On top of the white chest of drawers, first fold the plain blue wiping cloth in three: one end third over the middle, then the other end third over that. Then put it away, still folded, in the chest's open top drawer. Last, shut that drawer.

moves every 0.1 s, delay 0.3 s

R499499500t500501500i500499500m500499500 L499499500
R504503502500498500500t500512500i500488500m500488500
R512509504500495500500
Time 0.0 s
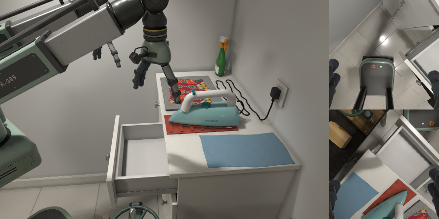C532 R495581402500600500423500563126t500425646i512574647m488574647e472531398 L436598504500600500577500437126t500575645i512426647m488426647e414544493

R520514505500492500500t500511499i500489499m500489499
R524517506500490500500t500507499i500490499m500490499 L500500501
R525518507500490499500t500506500i500489500m500489500
R525519507500490499500t500506500i500488500m500488500
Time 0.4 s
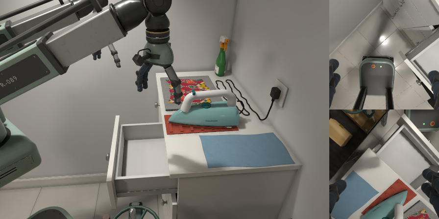C532 R498583402500600500420500560110t500436646i512563647m488563647e474532399 L436598504500600500577500437126t500575645i512426647m488426647e414544493

R525519507500489499500t500506500i500488500m500488500
R525518506500489499500t500507500i500488500m500488500
R525518507500489499500t500508500i500488500m500488500
R525518507500490499500t500509500i500488500m500488500
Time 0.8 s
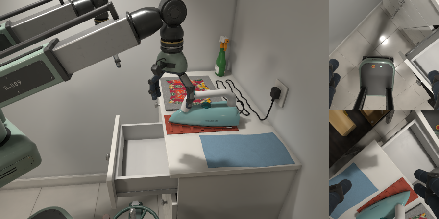C532 R507590405500600500413500550090t500443646i512550647m488550647e482537401 L436598504500600500577500437126t500575645i512426647m488426647e414544493

R525519507500490500500t500509500i500488500m500488500
R525520506500490500500t500509500i500488500m500488500
R523521506500490500500t500509500i500488500m500488500
R522522506500490499500t500511500i500495500m500495500
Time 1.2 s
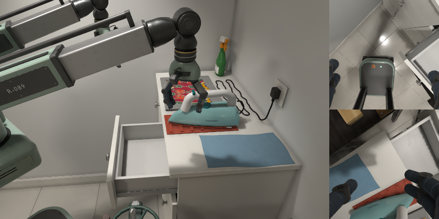C532 R516597407501600500408501538067t500453646i512536647m488536647e491542403 L436598504500600500577500437126t500575645i512426647m488426647e414544493

R521522505500491499500t500512500i500495500m500495500
R519521505500491499500t500512500i500497500m500497500
R517521504500492499500t500505500i500499500m500499500
R516520504500493499500t500503499i500495499m500495499
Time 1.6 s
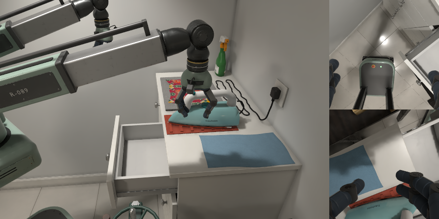C532 R525605409501600500403501526044t500464646i512525647m488525647e499549405 L436598504500600500577500437126t500575645i512426647m488426647e414544493

R514520504500493499500t500505500i500499500m500499500
R513521504500493500500t500504499i500498499m500498499
R512521504500494500500t500507498i500496499m500496499
R512522503500494500500t500501500i500499500m500499500
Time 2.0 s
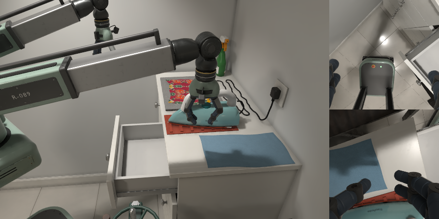C532 R532614411501600500401501515031t500473645i512521646m488521646e507557407 L436598504500600500577500437126t500575645i512426647m488426647e414544493

R512522503500494499500t500503500i500498500m500498500
R510523503499494499500t500499501i500503501m500503501
R509522503499495499500
R508520502500495500500
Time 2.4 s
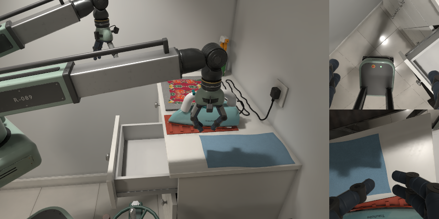C532 R537623412501600500400501507025t500477645i512520646m488520646e511564408 L436598504500600500577500437126t500575645i512426647m488426647e414544493

R506515501
R503508501
hold
hold
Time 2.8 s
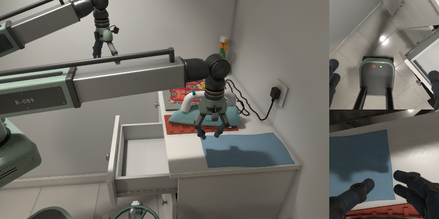C532 R540630413501600500400501502028t500477645i512522647m488522647e513570409 L436598504500600500577500437126t500575645i512426647m488426647e414544493

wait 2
R500498500
hold
R500497500
R499497500
hold
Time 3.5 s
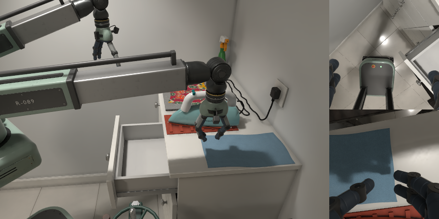C532 R540631413501600500400501501028t500477645i512522647m488522647e515571409 L436598504500600500577500437126t500575645i512426647m488426647e414544493

hold
R499500501
R499510501
R498521502
R498526502
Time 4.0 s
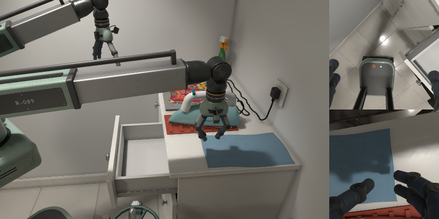C532 R540631413501600500400501501028t500477645i512522647m488522647e515571409 L436598504500600500577500437126t500575645i512426647m488426647e414544493

R499523502
R499519501
R499514500500499499500
R499512500
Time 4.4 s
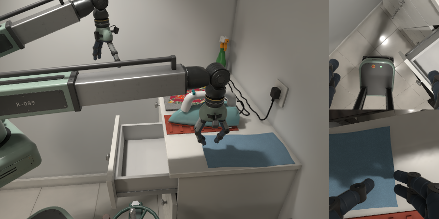C532 R540637413501600500400501501028t500477645i512522647m488522647e514576409 L436598504500600500577500437126t500575645i512426647m488426647e414544493

R499511500
hold
hold
hold
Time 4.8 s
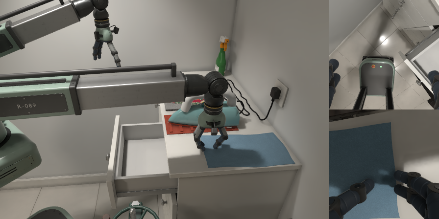C532 R540643413502600500400502500028t500477645i512522647m488522647e514582409 L436598504500600500577500437126t500575645i512426647m488426647e414544493

Rt500504500i500495500m500495500
hold
Rt500504500
Rt500504500i500495500m500495500
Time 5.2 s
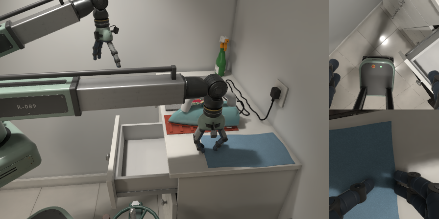C532 R540645413502600500400502500028t500477645i512522646m488522646e514583409 L436598504500600500577500437126t500575645i512426647m488426647e414544493

Rt500504500i500496500m500496500
Rt500504500i500496500m500496500
Rt500504500i500496500m500495500
Rt500504500i500496500
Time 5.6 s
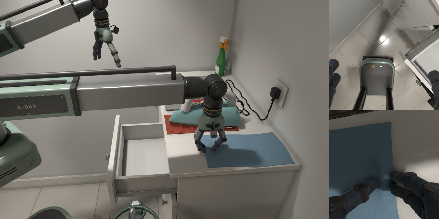C532 R540645413502600500400502500017t500482645i512517646m488516646e514583409 L436598504500600500577500437126t500575645i512426647m488426647e414544493

Rt500504500i500496500m500496500
Rt500504500i500496500m500496500
Rt500504500i500496500m500496500
Rt500504500i500496500m500496500
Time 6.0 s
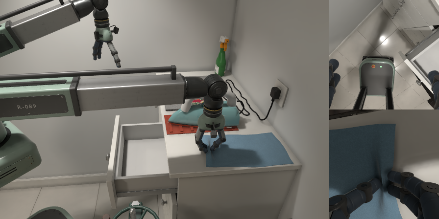C532 R540645413502600500400502500007t500487645i512512646m488511646e514583409 L436598504500600500577500437126t500575645i512426647m488426647e414544493

Rt500504500i500496500m500495500
Rt500504500i500496500
Rt500504500i500495500m500495500
Rt500499500i500501500m500495500
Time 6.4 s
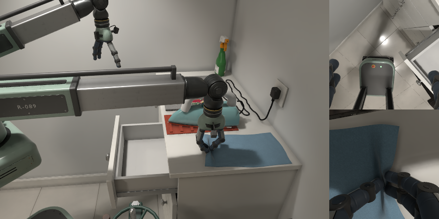C532 R540645413502600500400502500000t500492645i512508646m488507646e514583409 L436598504500600500577500437126t500575645i512426647m488426647e414544493

R499501500t500501500i500499500m500496500
Rt500505498i500496498m500496498
Rt500509497i500493498m500494497
Rt500511496i500492497m500493496
R498496500
R494488500499500501500
R489480500
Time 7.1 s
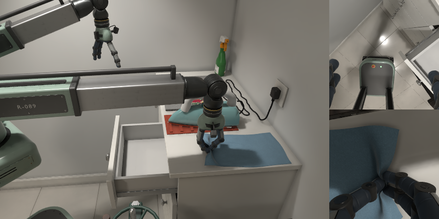C532 R540645413502600500400502500000t500493646i512506647m488505647e514583409 L436598504500600500577500437126t500575645i512426647m488426647e414544493

R485475500500500501500
R480476499m500492496
R477478499500500501500
R474482498
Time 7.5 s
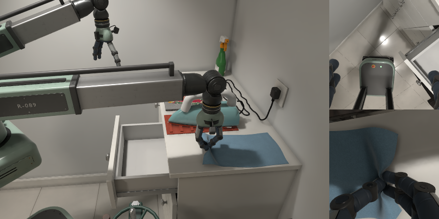C532 R538641413502600500400502500000t500493646i512506647m488505647e512580409 L436598504500600500577500437126t500575645i512426647m488426647e414544493

R471485498500500501500
R469488498
R468490498
R468492497
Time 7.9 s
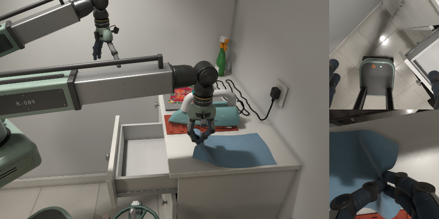C532 R528633412501600500400501500000t500493646i512506647m488505647e503573408 L436598504500600500577500437126t500575645i512426647m488426647e414544493

R468492497
R468492497
R468492498
R467492498
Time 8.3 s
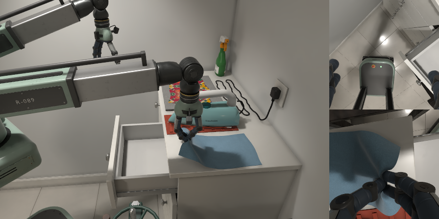C532 R518630411500600500400500500000t500493646i512506647m488505647e495571407 L436598504500600500577500437126t500575645i512426647m488426647e414544493

R467492498
R467492497
R468491497
R470491497
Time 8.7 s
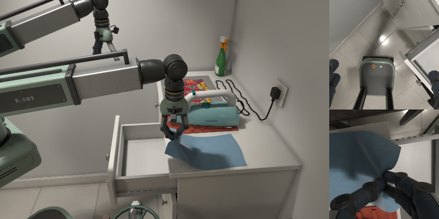C532 R507628410501600500400501500000t500493646i512506647m488505647e483569405 L436598504500600500577500437126t500575645i512426647m488426647e414544493

R472492498
R478495498
R487497499
hold
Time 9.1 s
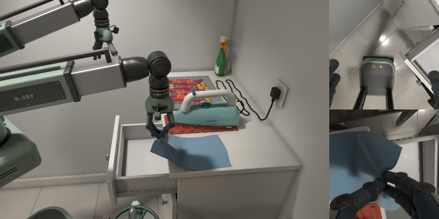C532 R496625409501600500400501500000t500493646i512506647m488505647e472567404 L436598504500600500577500437126t500575645i512426647m488426647e414544493

hold
hold
hold
hold
R499500501
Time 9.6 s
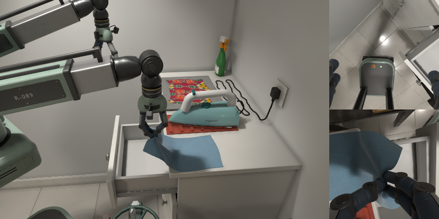C532 R491624408500600500400500500000t500493646i512506647m488505647e467566403 L436598504500600500577500437126t500575645i512426647m488426647e414544493

hold
hold
hold
hold
R507504500
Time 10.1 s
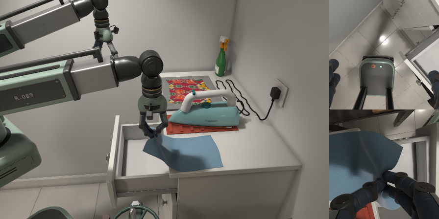C532 R491625408500600500400500500000t500493646i512506647m488505647e467567403 L436598504500600500577500437126t500575645i512426647m488426647e414544493

R514510501
R521514501
R523515502
R524514502
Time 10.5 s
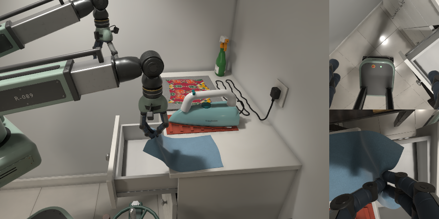C532 R493626408500600500400500500000t500493646i512506647m488505647e469568404 L436598504500600500577500437126t500575645i512426647m488426647e414544493

R523514502
R521514502
R518514502
R515514502
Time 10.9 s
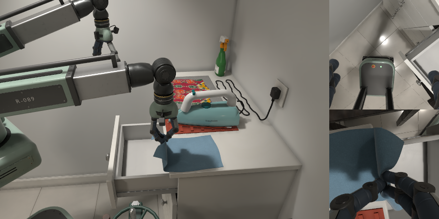C532 R501631409500600500400500500000t500493646i512506647m488505647e475571404 L436598504500600500577500437126t500575645i512426647m488426647e414544493

R512513502
R507508501
hold
hold
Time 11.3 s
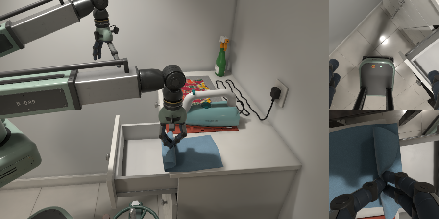C532 R508637410500600500400500500000t500493646i512506647m488505647e483577405 L436598504500600500577500437126t500575645i512426647m488426647e414544493

hold
hold
hold
hold
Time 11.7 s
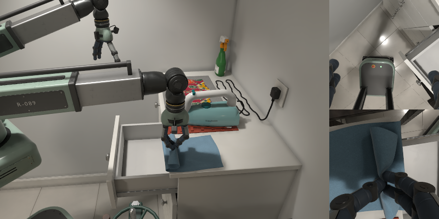C532 R509638410500600500400500500000t500493646i512506647m488505647e484578405 L436598504500600500577500437126t500575645i512426647m488426647e414544493

hold
Rt500502497i500499498m500499498
Rt500491499i500509499m500510499
Rt500484500i500516500m500516500
Rt500484501i500516501m500517501
Rm500511501
Rt500496500i500504500m500504500
hold
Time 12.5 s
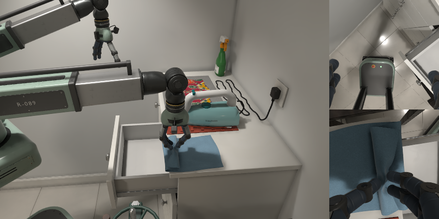C532 R509638410500600500400500500015t500483645i512515646m488515646e484578405 L436598504500600500577500437126t500575645i512426647m488426647e414544493

R500499500500500499500
R499500500500500496500
R499502500501500491500
R498505500501500486500
R497506499501500482500
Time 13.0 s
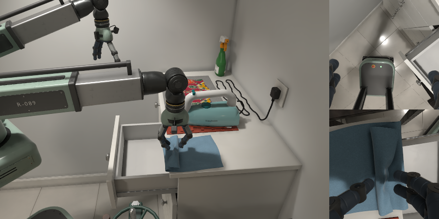C532 R509638410501600500400501500028t500477646i512522647m488522647e483578405 L436598504500600500577500437126t500575645i512426647m488426647e414544493

R497506499502500480500
R499505499502500481500
R506503500501500486500
R513501501500500492500
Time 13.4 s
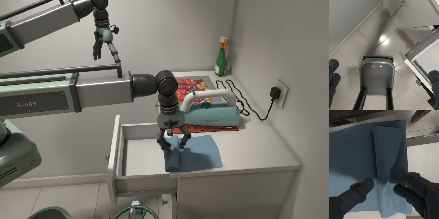C532 R509640410515599501401515501028t500477646i512522647m488522647e475580404 L436598504500600500577500437126t500575645i512426647m488426647e414544493

R519500502500500496500
R521500502
R522499502
R522498502
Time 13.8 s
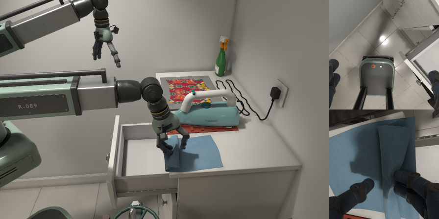C532 R512642410533594503406533501028t500477646i512522647m488522647e468583403 L436598504500600500577500437126t500575645i512426647m488426647e414544493

R522496503
R523494503500501500500
R523493503501502500500
R522492502502506502500
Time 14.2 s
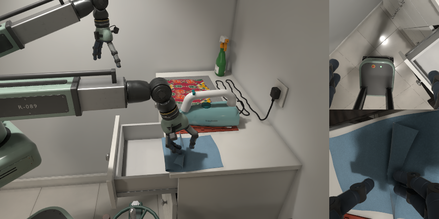C532 R519642410534594503406534501028t500477646i512522647m488522647e474583404 L436598504500600500577500437126t500575645i512426647m488426647e414544493

R520489503505515505500
R518486503507526508500
R515487503509535509500
R512490503510540509500
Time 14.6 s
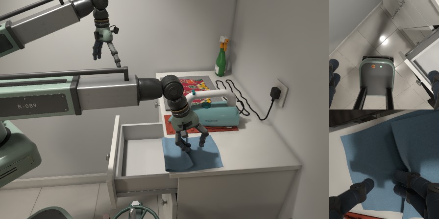C532 R527640411533594503406533504028t500477646i512522647m488522647e482582405 L436598504500600500577500437126t500575645i512426647m488426647e414544493

R510492502511544508500
R509494502511548506500
R508496501510554506500
R508497501510559505500
